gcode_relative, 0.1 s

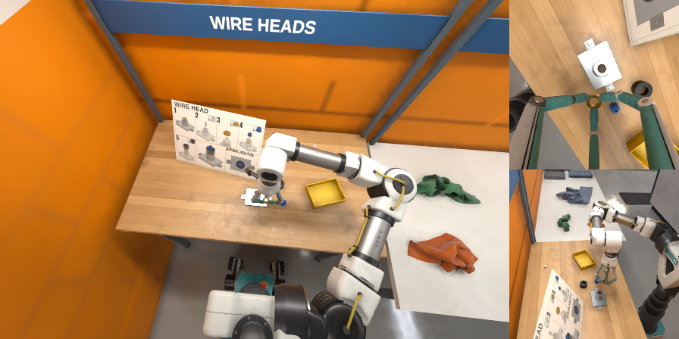R 412 -21 102, 0 0 -100, 55 -84 0, 22, tips 0 -18 198, 15 9 199, -15 9 199. Base. Head 5 62. Camera 127 1 904, 46 4 -89, 9 -100 0

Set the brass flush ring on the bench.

G91 G1 X-9.3 Y-10.7 Z-14.2 A0.0 B0.0 C0.0 S7.6
